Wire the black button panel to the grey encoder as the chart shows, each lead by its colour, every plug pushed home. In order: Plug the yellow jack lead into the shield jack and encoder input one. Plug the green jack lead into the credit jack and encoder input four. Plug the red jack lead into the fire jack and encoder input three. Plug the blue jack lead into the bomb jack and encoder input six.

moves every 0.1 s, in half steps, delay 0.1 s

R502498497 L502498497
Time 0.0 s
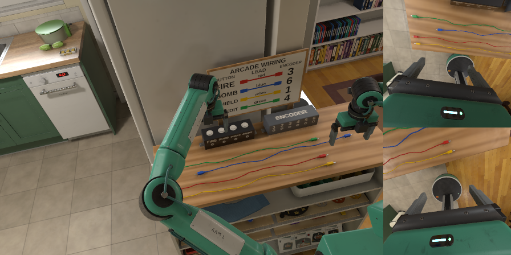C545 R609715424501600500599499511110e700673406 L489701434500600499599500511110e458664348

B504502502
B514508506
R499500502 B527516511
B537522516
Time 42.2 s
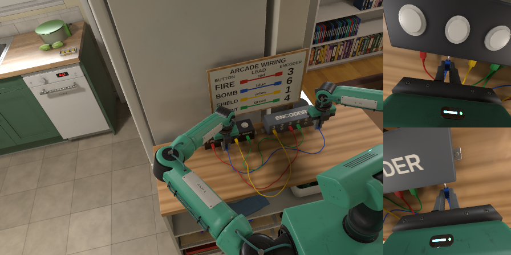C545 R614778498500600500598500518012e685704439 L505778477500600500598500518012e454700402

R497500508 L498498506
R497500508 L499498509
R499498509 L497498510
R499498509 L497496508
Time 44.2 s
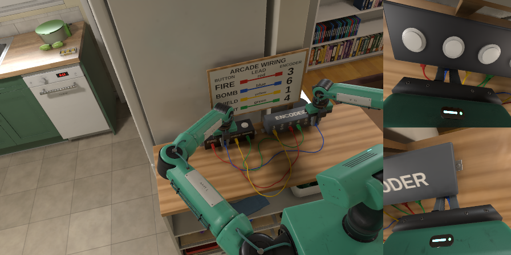C545 R613778504500600500598500518012e681704441 L504778483500600500598501518012e456701405

R500496497 L500498500
hold
hold
R500496497
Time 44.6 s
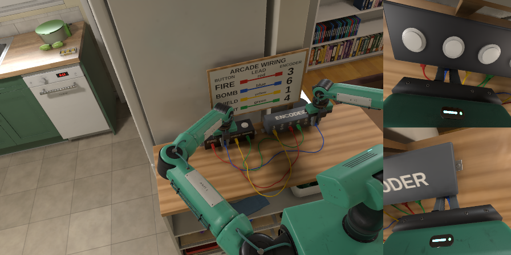C545 R613778504500600500598500518012e680704441 L504778483500600500598501518012e457701405

R500498497500500500520 L501498498501500498520
hold
hold
R501498498
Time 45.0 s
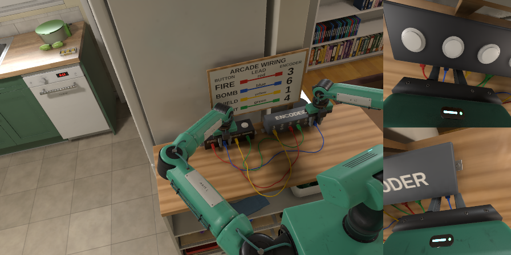C545 R613778504500600500598500518032e680704441 L504778483500600500598500518032e457702405

R501496498 L500496497
R501484496 L501486496
R501468491 L500470493
R504444483 L500446483
R510424475 L500426473
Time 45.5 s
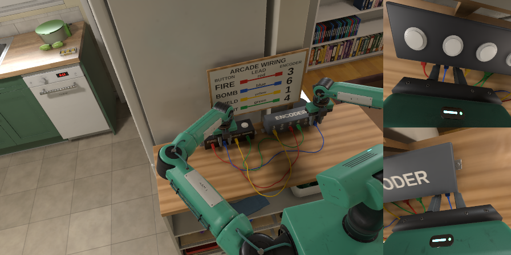C545 R613774503500600500598500518032e682701440 L504774482500600500598500518032e455699403

R523408460 L493408455e479452470
R536402447500500500528e545456468 L485404438499500502528
R538412444e547460465 L483412434
R535428451 L485428442
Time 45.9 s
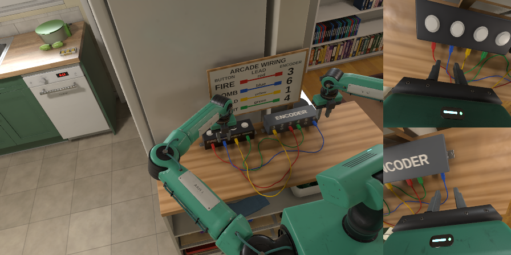C545 R619755495500600500598500518055e692692433 L502755472500600500598500518055e448688394

R524452466 L487452459498500499500
R515472479 L493470475
R507486490 L495486489
L499494494
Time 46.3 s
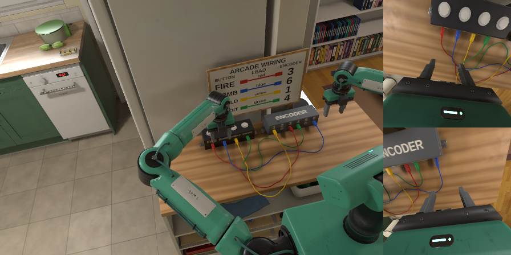C545 R624746489500600500598500518060e697690429 L499746465500600500598500518060e445685389

hold
hold
hold
hold
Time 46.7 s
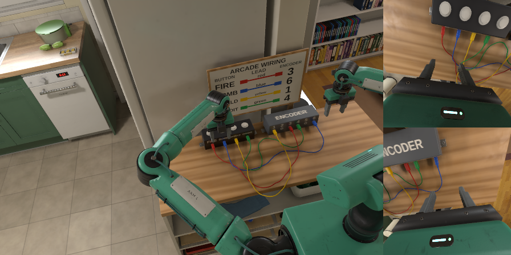C545 R624745488500600500598500518060e697690429 L499745464500600500598500518060e445685389

hold
hold
hold
hold
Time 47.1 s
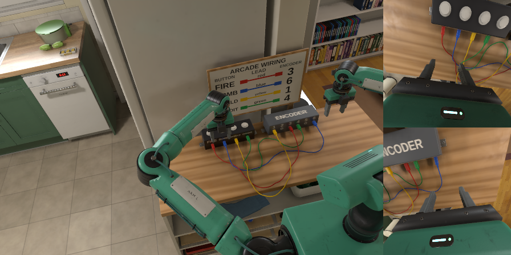C545 R624745488500600500598500518060e697690429 L499745464500600500598500518060e445685389

done
